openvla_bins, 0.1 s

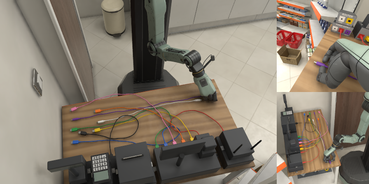R 416 16 1309, 41 42 81, 21 82 -54, 6, tips 23 39 128, 24 74 130, 8 53 89, -13 48 80. Base. Camera 1108, -2 -55 -84

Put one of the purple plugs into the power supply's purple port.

128 128 128 128 128 128 13 128 128 128 128 128 128 128 128 128 128 128 128 128 128 128
